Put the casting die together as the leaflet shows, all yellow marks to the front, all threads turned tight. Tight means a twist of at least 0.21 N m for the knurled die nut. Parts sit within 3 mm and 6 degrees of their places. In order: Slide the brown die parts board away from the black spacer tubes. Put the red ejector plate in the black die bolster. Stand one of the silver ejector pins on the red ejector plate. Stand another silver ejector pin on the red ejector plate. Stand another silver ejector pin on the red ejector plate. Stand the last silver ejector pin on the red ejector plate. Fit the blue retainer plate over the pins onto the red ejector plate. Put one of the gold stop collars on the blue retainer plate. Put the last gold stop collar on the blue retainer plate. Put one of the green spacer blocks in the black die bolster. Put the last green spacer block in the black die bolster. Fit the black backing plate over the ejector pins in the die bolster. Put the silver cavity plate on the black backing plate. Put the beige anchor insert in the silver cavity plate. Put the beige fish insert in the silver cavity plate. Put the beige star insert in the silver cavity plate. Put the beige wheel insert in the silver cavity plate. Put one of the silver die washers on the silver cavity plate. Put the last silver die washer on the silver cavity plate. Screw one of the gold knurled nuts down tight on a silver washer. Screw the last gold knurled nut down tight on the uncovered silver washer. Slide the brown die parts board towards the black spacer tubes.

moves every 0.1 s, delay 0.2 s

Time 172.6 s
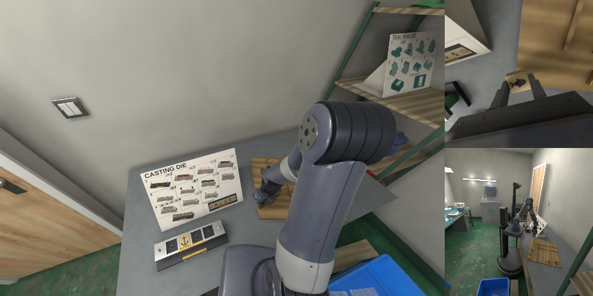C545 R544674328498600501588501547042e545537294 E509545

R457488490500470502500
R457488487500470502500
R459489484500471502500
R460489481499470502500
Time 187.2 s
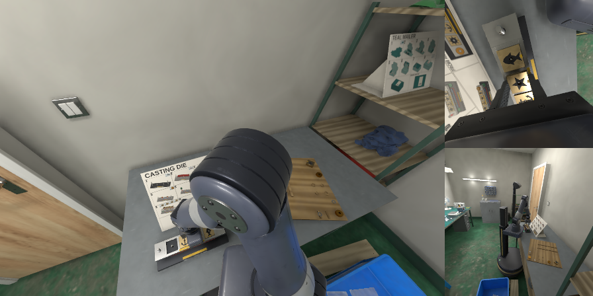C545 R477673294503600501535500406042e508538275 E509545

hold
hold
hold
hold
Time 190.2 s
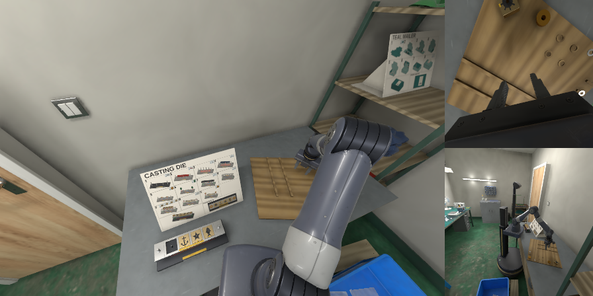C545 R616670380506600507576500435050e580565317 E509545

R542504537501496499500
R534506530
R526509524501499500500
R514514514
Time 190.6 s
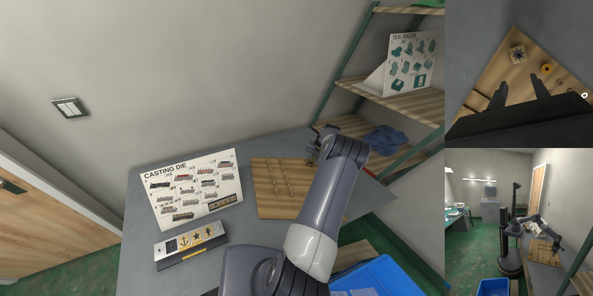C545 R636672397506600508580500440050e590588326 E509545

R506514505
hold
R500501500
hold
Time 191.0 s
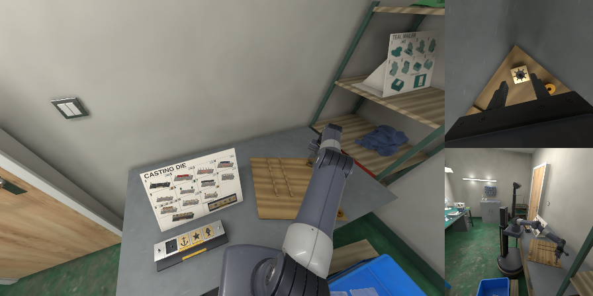C545 R642678402506599508581500441050e593601329 E509545

hold
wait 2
R499499499
R498499499
hold
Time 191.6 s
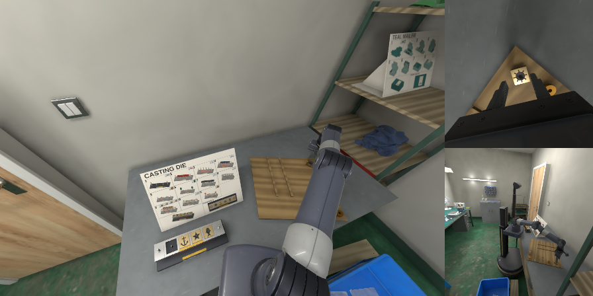C545 R642678402506599509581500441050e593600329 E509545

hold
R500499499
R500499499500500499504
R501507498
R503517497500500500500
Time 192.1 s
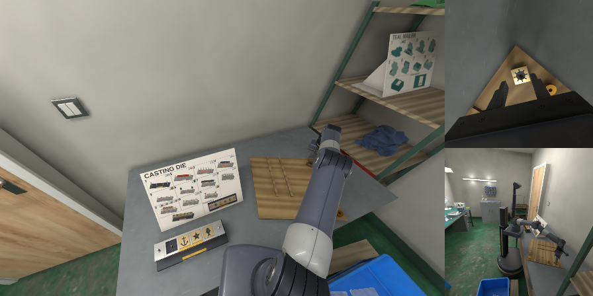C545 R642678402507599509581500441050e592600329 E509545

R503521497
R501517499
R499511499500500500500
R499507499
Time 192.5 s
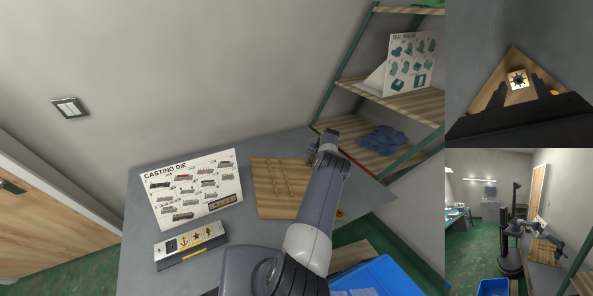C545 R643686402506599509581500441054e593605329 E509545

R499504499
hold
hold
R500499499500500500460
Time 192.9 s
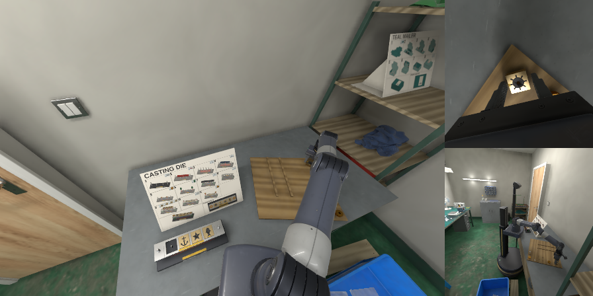C545 R643688402506599508581500441054e593606329 E509545

R500499499500500500460
R500499499500500500460
R500499499500500500460
R500499499500500500490
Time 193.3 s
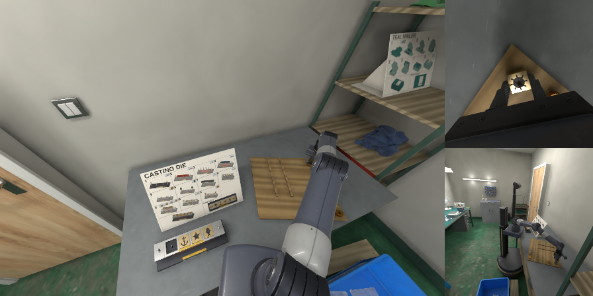C545 R643688402506599508581500441042e594606329 E509545

R500499500500500500490
R499499500500500500490
R499499499
hold
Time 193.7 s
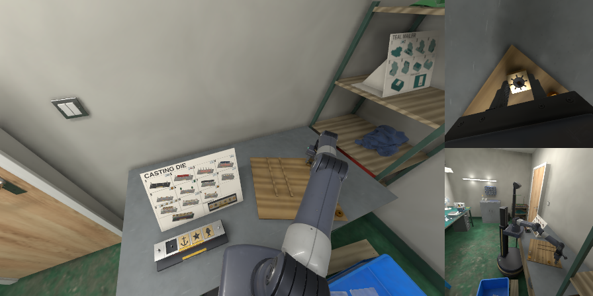C545 R643688402506599508581500441042e593607329 E509545

hold
hold
R492485495
R483473489500499500500
R471474483501496500500
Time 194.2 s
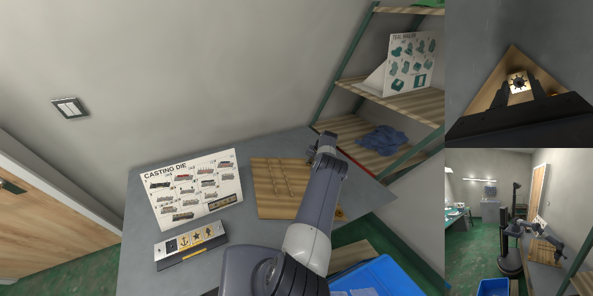C545 R642688401506600508581500441042e593602329 E509545

R461485476500493500500
R453489472500489500500
R447491468500483501500
R442492465500478501500
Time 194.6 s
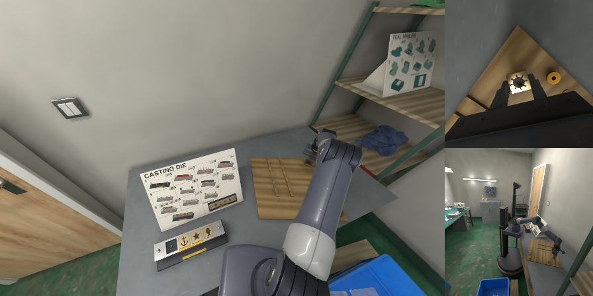C545 R629679394506599509585500448042e585577324 E509545

R441493464500476501500
R442493465500476501500
R441492464500475501500
R442492464500475501500
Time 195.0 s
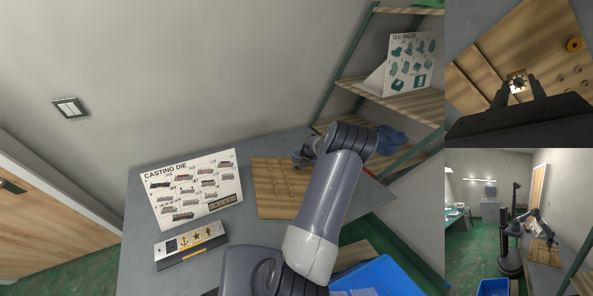C545 R604676379502599512598501478042e573558315 E509545

R441492464500474501500
R441493464500475501500
R442493465500475502500
R442493465500475502500
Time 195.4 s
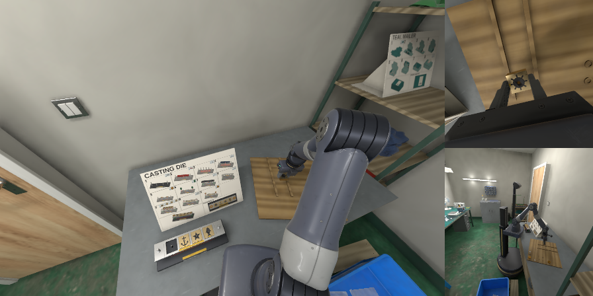C545 R578672363497599512599501517042e561546306 E509545

R441492464500475501500
R441492464500475501500
R441492464500475502500
R442492464499475502500
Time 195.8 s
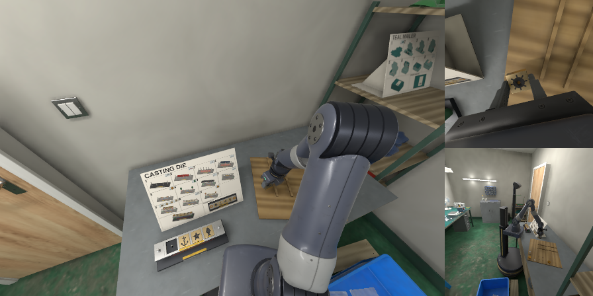C545 R553669348491599510585502552042e549539296 E509545

R441492464499474502500
R442493465500475502500
R442493464500475502500
R441492463499474502500
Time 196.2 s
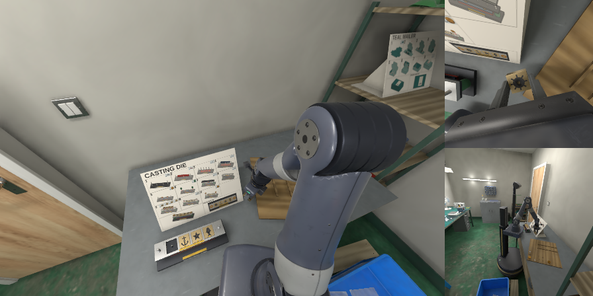C545 R527666332487599506560503580042e539534286 E509545

R441492464498475501500
R441492464499475501500
R441491464499474502500
R443491465498475502500
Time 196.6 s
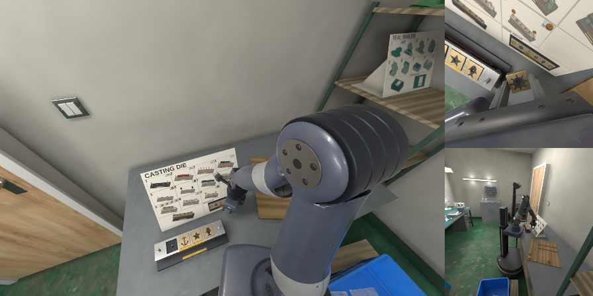C545 R502663316485599500525504597042e530532278 E509545

R442492464498475501500
R441493464499476501500
R441494464499478501500
R445498466498483501500
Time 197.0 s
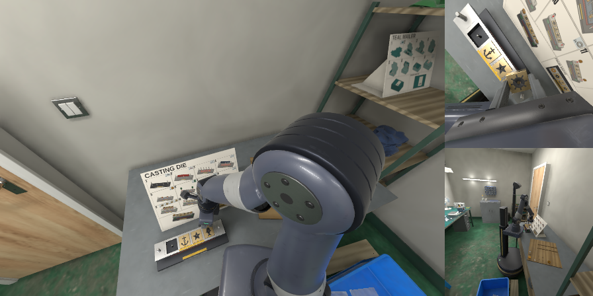C545 R477660301485599493487506599042e521533273 E509545

R451506470499489501500
R463514478499495501500
R481519489499498501500
R495517498
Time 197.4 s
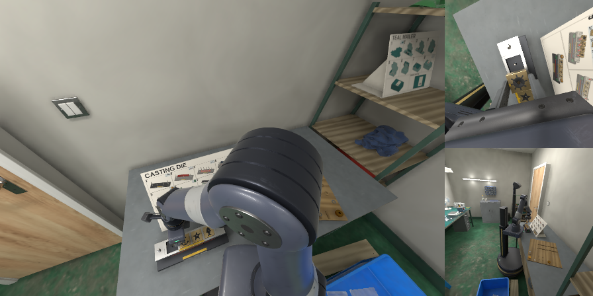C545 R455661287487598489466506594042e508537271 E509545

R500510500
R500504500
hold
hold
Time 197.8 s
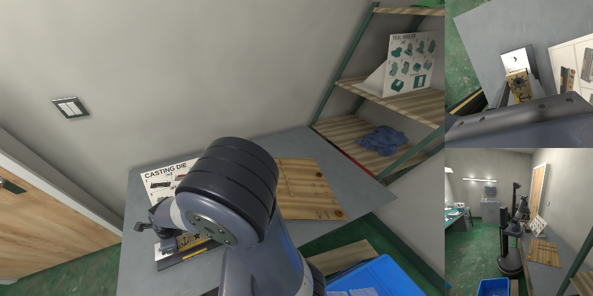C545 R453668285486598488465507593042e504540272 E509545

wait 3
R502499501
hold
R502499500
hold
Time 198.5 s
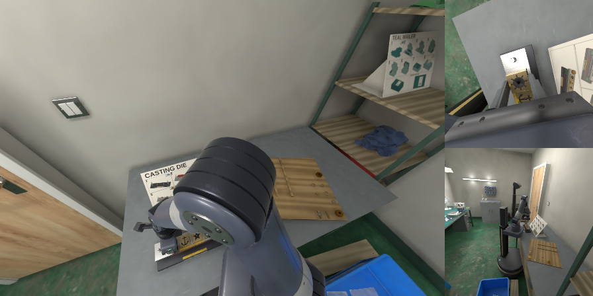C545 R453668285486598488465507593042e504540273 E509545

hold
R501502500500500501500
R501505500
R501505500
R501502499
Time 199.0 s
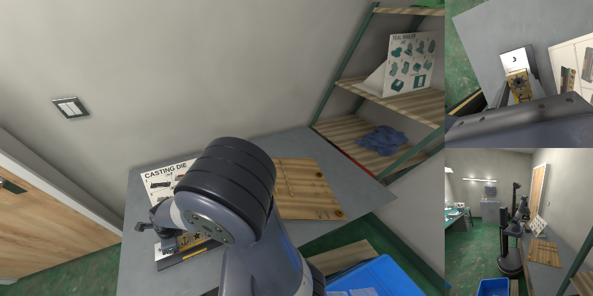C545 R453669285485598488465506593042e503540273 E509545

R501501499
R500501499
R501501500
R502500502
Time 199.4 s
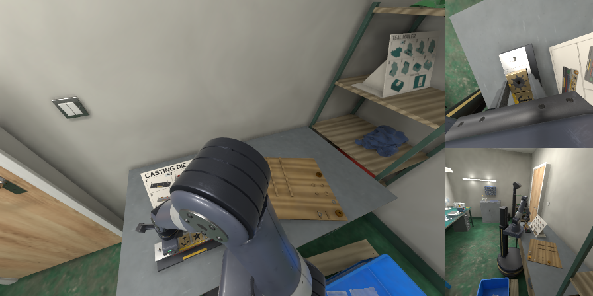C545 R453670285485598488465506593042e502541273 E509545

R502501503
R502502503502500500500
R501502501505500498500
R501503500508500497500
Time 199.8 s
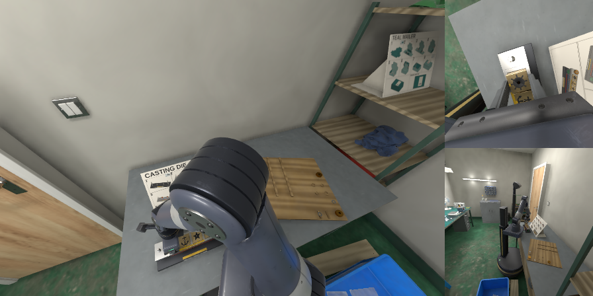C545 R453671286485598488465507594042e502541274 E509545

R500503499506500498500
R500503499
hold
hold
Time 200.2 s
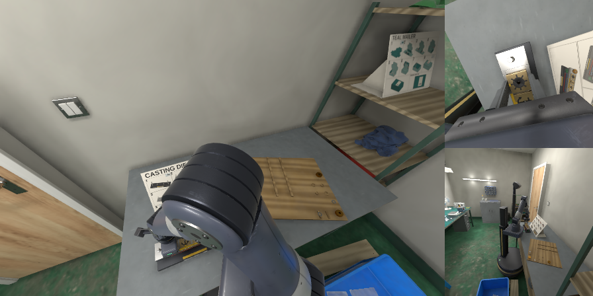C545 R453673286489599496465500594042e500542272 E509545

R501501500500500500510
R501501500500500500508
R501501499
hold
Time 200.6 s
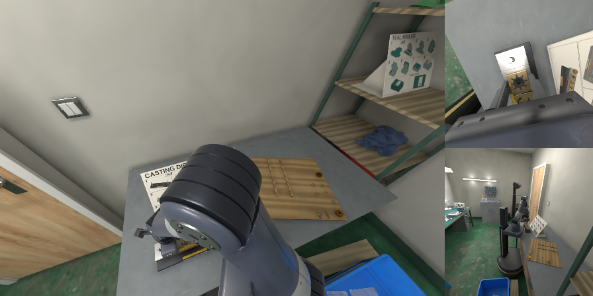C545 R453673286489599496465500594051e500542272 E509545

hold
hold
R509488502
R519478507
R538481516
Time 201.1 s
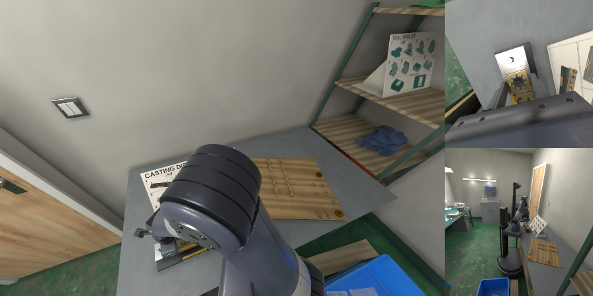C545 R454671286489599496465500594050e502541271 E509545

R554493523
R561499526500500499500
R562501526
R563501526501499498500
